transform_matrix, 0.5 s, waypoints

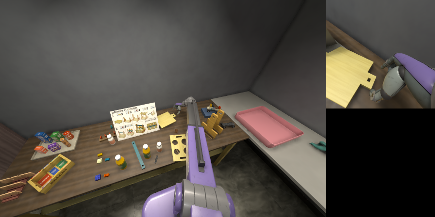R 806 -253 75, -8 33 -94, 97 24 0, 43, tips 15 6 122, 15 89 122, 6 37 87, -9 32 78, -18 32 70. Base. Camera 36 144 897, 70 -23 -67, -31 -95 0
matrix: -0.226 0.971 -0.079 0.806 0.913 0.240 0.329 -0.253 0.338 0.002 -0.941 0.075; gripper: 0.043; thumb: 0.015 0.006 0.122; index: 0.015 0.089 0.122; middle: 0.006 0.037 0.087; ring: -0.009 0.032 0.078; little: -0.018 0.032 0.070
base: 0.000 0.000 0.000

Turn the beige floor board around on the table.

matrix: -0.226 0.971 -0.081 0.803 0.913 0.240 0.330 -0.243 0.340 0.001 -0.941 0.057; gripper: 0.041; thumb: 0.015 0.008 0.122; index: 0.015 0.087 0.122; ring: -0.009 0.031 0.078; little: -0.018 0.032 0.071
